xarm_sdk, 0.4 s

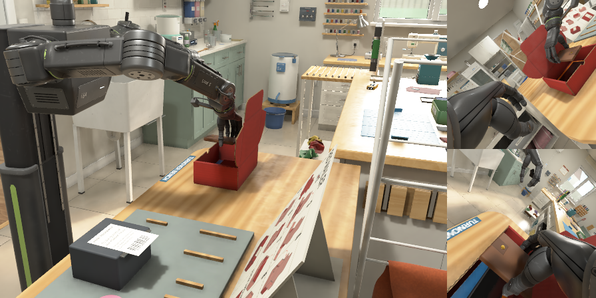R 511 88 120, -1 0 -100, 18 98 0, 64, tips 12 -1 106, 18 75 106, 3 76 105, -11 76 102, -23 74 92. L 427 367 178, 26 -15 -95, -86 41 -30, 28, tips 12 -19 104, 20 -60 105, 5 -60 105, -8 -33 56, -18 -32 50. Base. Camera 707 -1128 535, -15 93 -34, 99 17 2
right.set_servo_cartesian([510.6, 88.1, 119.5, -179.9, -0.3, 169.6])
right.set_gripper_position(675)
right.move_thumb(12.1, -0.9, 105.6)
right.move_index(17.5, 75.3, 105.8)
right.move_middle(3.2, 76.0, 105.4)
right.move_ring(-10.9, 75.8, 102.0)
right.move_little(-23.4, 74.0, 91.9)
left.set_servo_cartesian([427.2, 366.9, 178.2, -162.7, -1.2, -115.5])
left.set_gripper_position(296)
left.move_thumb(12.3, -18.9, 104.0)
left.move_index(19.6, -59.7, 105.0)
left.move_middle(5.3, -59.5, 104.8)
left.move_ring(-8.3, -33.2, 56.3)
left.move_little(-17.7, -32.5, 50.2)
base.move(0.0, 0.0, 0.0)

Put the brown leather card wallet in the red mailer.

right.set_servo_cartesian([524.8, 85.4, 95.2, -180.0, -0.3, 169.6])
right.set_gripper_position(517)
right.move_thumb(11.2, 17.2, 106.7)
right.move_index(17.3, 65.5, 106.0)
right.move_middle(3.3, 71.2, 105.2)
right.move_ring(-9.9, 72.4, 102.1)
right.move_little(-23.4, 73.9, 92.0)
left.set_servo_cartesian([427.4, 367.3, 177.9, -162.7, -1.1, -115.5])
left.set_gripper_position(289)
left.move_thumb(12.2, -19.1, 104.0)
left.move_index(19.5, -58.9, 104.8)
left.move_middle(5.5, -58.9, 104.9)
left.move_ring(-8.3, -33.2, 56.1)
left.move_little(-17.9, -32.9, 49.7)
base.move(0.0, -0.1, 0.0)
